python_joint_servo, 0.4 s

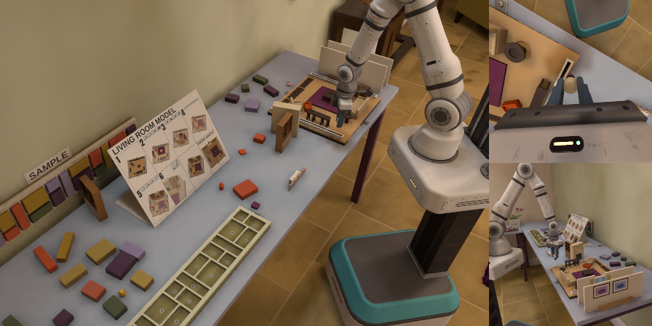R joints 52 29 136 1 16 -41, 282 -284 85, 0 1 -100, 21 98 1, 23. Torso joints 572. Base. Camera 887 983 1102, -13 -72 -68, -99 16 1
arm.servo_j([0.911, 0.508, 2.367, 0.021, 0.271, -0.724])
arm.gripper.move(0.023)
torso.move(0.572)
base.move(0.000, 0.000, 0.000)

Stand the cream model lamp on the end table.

arm.servo_j([1.160, 0.561, 2.256, -0.021, 0.329, -0.672])
arm.gripper.move(0.020)
